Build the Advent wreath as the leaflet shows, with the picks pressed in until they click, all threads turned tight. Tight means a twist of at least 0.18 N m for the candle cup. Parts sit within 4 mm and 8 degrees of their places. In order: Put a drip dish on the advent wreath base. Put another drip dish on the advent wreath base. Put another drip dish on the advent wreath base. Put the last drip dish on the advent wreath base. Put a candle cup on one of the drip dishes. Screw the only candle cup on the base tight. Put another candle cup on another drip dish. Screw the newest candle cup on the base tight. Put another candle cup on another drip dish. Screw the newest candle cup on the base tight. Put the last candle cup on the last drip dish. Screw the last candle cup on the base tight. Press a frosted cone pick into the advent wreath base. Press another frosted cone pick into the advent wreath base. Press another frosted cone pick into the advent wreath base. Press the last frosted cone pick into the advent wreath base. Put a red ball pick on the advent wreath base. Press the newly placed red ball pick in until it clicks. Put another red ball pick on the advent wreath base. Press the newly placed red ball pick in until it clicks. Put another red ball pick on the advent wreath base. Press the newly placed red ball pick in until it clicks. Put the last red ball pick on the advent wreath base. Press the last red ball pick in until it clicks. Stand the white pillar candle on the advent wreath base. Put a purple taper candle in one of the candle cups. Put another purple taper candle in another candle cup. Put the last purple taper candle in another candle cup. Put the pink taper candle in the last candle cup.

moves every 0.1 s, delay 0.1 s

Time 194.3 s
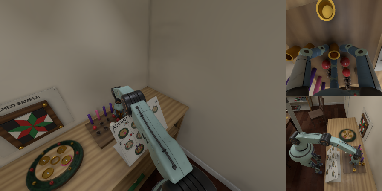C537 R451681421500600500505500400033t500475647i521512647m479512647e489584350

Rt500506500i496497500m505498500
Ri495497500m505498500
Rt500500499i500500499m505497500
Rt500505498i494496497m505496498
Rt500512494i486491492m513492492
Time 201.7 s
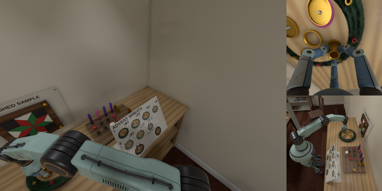C537 R364676309499600502474502403023t500480646i517510646m483510646e445583291

R500500501499552501500t501512495
R500500501499553501500t501512495
R501500502499553501500t501512495
R501500502499553501500
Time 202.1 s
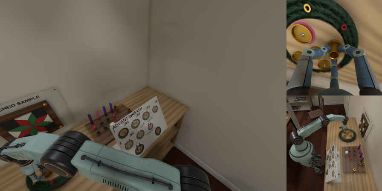C537 R364676309499600502413500450023t500481646i517510646m484510646e445584291

R501500501500552501500
R501500501500553501500
R501501501499552502500
R501501501499553502500
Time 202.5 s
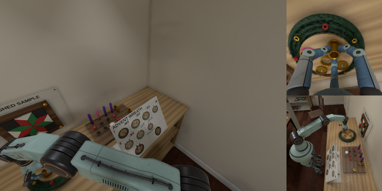C537 R364676309499600503401499516023t500481646i517510646m484510646e445584291

R501500501499553501500
R501501501499552501500
R502501501499553501500t501511495i486492493m511489493
R502500500499553501500
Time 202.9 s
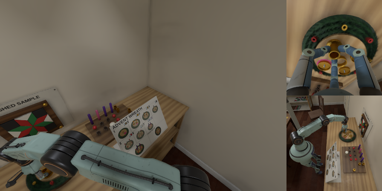C537 R364676309499600502450498587023t500481646i518510647m484510646e445583291

R501501500499553501500
R501501500500553501500
R501500500500553501500
R501501500499552501500
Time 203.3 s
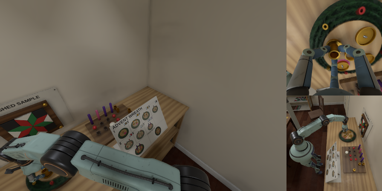C537 R364676309499600503527498596023t500480646i518509647m484510646e445584291

R501501500499553501500
R501501500499553501500
R501501499500553501500
R500500499500553501500
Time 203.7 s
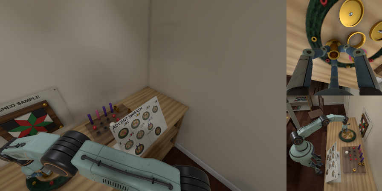C537 R365676309499600502582500557023t500480647i518509646m484509646e445584291

R500501500499550501500
R500501500500531501500
hold
R500500500500502500500
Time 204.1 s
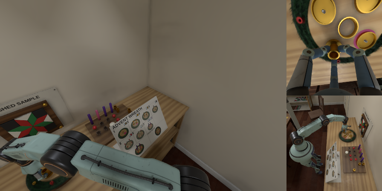C537 R364676309499600503600501504023t500480647i517509646m484509646e445583291

hold
R500501500t501509496i489495495m508493495
R500501500500497500500t500503499i496498499m503497499
R500501500500494500500t500499500i501500500m499500500
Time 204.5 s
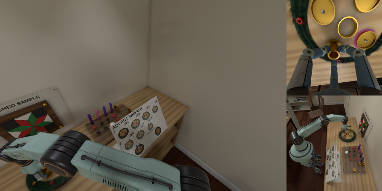C537 R365676309499600502600501504023t500480647i517509646m484509646e445583291

R500501500500490500500t500497500i503501500m498502500
R500501499500484499500t500496500i504502500m497502500
R500500499501469499500
R500500500501454499500
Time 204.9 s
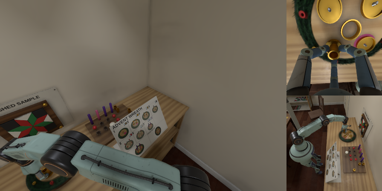C537 R365677308499600502597500524030t500476647i520511647m481511646e445584291

R500499500501446499500m498501500
R500500501501446499500i501501500m498501500
R500500500501446499500
R500500500501446498500m499501500
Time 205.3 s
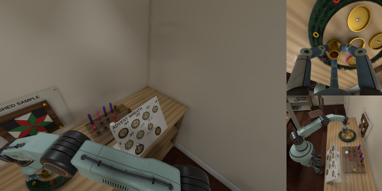C537 R365677309499600503542498591034t500475647i522512647m479512646e445583291

R500500500501445498500
R500500500501445499500
R500500500500445499500
R500500500501446498500
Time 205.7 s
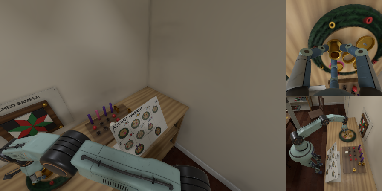C537 R365676309499600502462497593034t500475647i522512647m478512646e445583291

R500501500501445498500
R499500500501445499500
R500500500501446499500
R500500500501445498500
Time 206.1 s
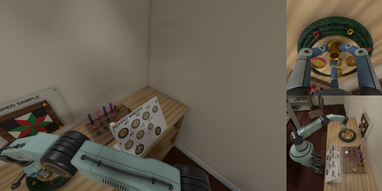C537 R365677309499600503411498545034t500475647i522512647m478512646e445583291

R500500500501445498500
R500500500501446499500
R500499500501445499500
R500500500501445498500
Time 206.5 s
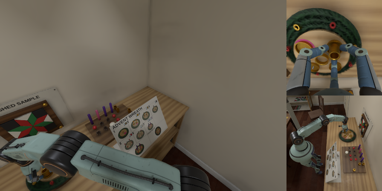C537 R365677309499600503406500466034t500475647i522512647m478512646e445583291

R500501500501445498500
R500500500501445498500
R500499500501445499500
R500500500501446499500
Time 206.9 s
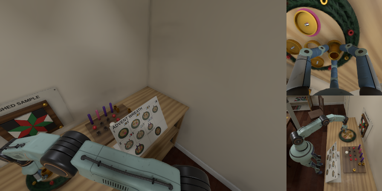C537 R365677309499600503462502408034t500475647i522512647m478512646e445584291

R500500500501446498500
R500500500501445498500
R500500500501445499500
R500500500501445499500
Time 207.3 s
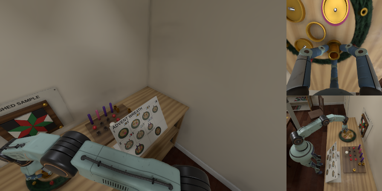C537 R365677309499600503541503409034t500475647i522512647m478512646e445584291

R500500500501446499500
R500500500501450499500
R500500500500469499500
R500500500500488499500
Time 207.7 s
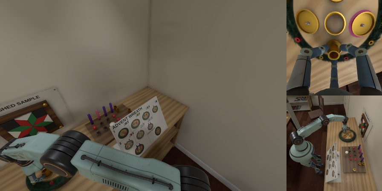C537 R365676309499600502593502464034t500475647i522512647m478512646e445583291

hold
hold
R500500500500503500500t500506500i495498500m504498500
R500500500500505501500
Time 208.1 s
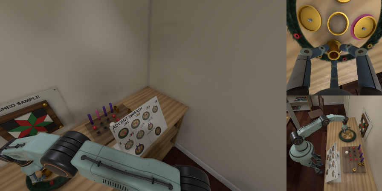C537 R365677309499600502594501465034t500475647i522512647m478512646e445584291

R500500500500509501500i495497500
R500500500500513500500t500500499i495497499m504498500
R500501500499522500500t500500499i495497500m504498500
R501500500499532501500t500503499i498499499m501499500
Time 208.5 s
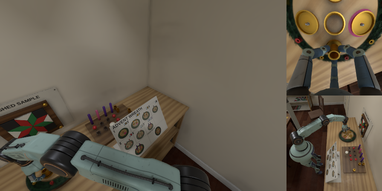C537 R364677309499600503587502450026t500478647i518510647m482511647e445584291

R500500500499543501500t500508498i493497497m505496497
R499500500499549501500t500511496i488495493m511493494
R499500500499551501500t500512495i485493492m514491492
R500500500500552501500
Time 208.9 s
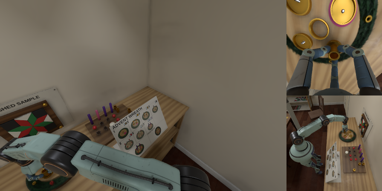C537 R365677309499600502538502408023t500481646i517508646m483512646e445584291

R500500500500552501500
R499500500499552502500i485494493
R499500500499552502500
R499500500499552501500
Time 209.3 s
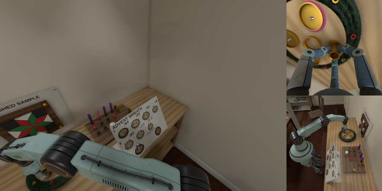C537 R365677309499600503462502407022t500481646i517508646m484512646e445584291

R499500501499553501500
R500500501499553502500
R500500501499552502500i485495493m512490493
R500500501499553501500
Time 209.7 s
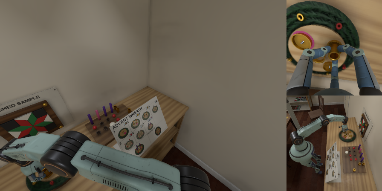C537 R365677309499600502408500461022t500481646i517508646m484512646e445584291

R500500502499552501500
R500500502499552502500
R500500502500552502500
R500500502500553501500i485496493
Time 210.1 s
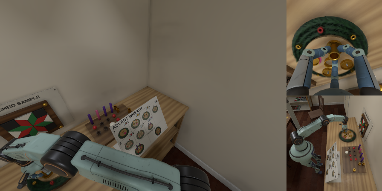C537 R364677309499600502407498538022t500481646i517508646m484512646e445584291

R501500502499552501500
R501500502499553502500
R501500502499553502500
R501500502499553501500i483496493
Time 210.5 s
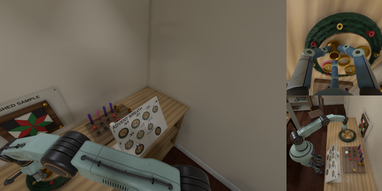C537 R364677309499600502470498595023t500481646i517509646m484512646e445584291

R502500501500552501500
R502500501500553501500
R502500501499553501500
R502500501499552501500
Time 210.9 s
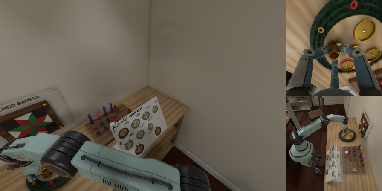C537 R364677309499600502538498593022t500481646i517509647m484512646e445584291

R502500500499552501500
R502500500499552501500
R502500500499553501500
R502500499500549501500
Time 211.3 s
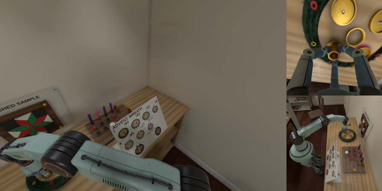C537 R364677309499600502592501539022t500481646i516509647m483511646e445584291

R502500499500531500500i484497492m512492493
R501500499
hold
R501500499500500500500
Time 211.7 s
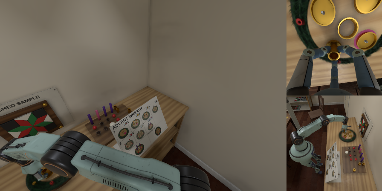C537 R364677309499600502600501503022t500481646i516509646m483511646e445584291

hold
Rt500511495i485496493m514492493
R500500500500500500500
hold
Rm513493494
hold
Rt500509496i487496494m511494495
R501500499500498500500t500504499i495498498m505497498
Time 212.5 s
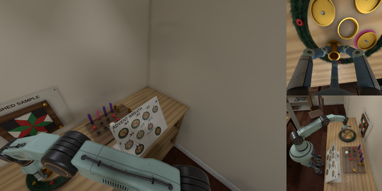C537 R364677309498600502600501502022t500481646i516509646m483512646e445584291

R501500499500495499500t500499500i501500500m499500500
R501500499500490499500t500497500i502501500m498501500
R501500499500485499500t500496500i504502500m496503500
R501500499501471499500
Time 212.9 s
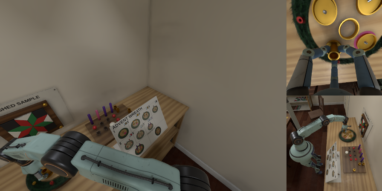C537 R364677309499600502599501510026t500479647i517510647m481512646e445584291

R500500499501456499500m499501500
R500500500501448499500i501501500
R500500501501446499500t500499500i502501500m500499500
R500500500501446499500
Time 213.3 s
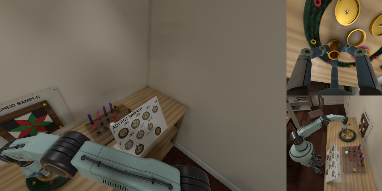C537 R365677309499600503577499564032t500476647i520511647m479514646e445584291

R500500500500445498500t500498500
R500500500500445498500t500499500i501501500
R500500500501446499500m499500500
R500500500501446499500
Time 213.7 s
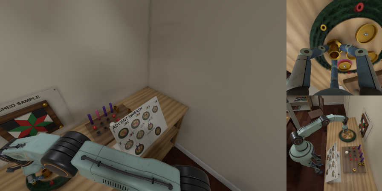C537 R365677309499600502496498600034t500475647i522512647m479513646e445584291

R500500500501445499500
R500500500501445499500
R500499500501446498500
R500500500501446498500
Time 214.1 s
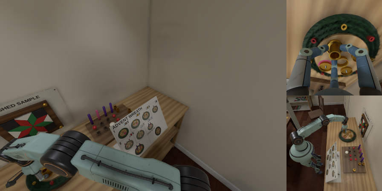C537 R365677309499600503431497572035t500475647i522513647m478513646e445583291

R500501500501445498500
R500500500501446499500
R500500500501446499500
R500500500501446498500
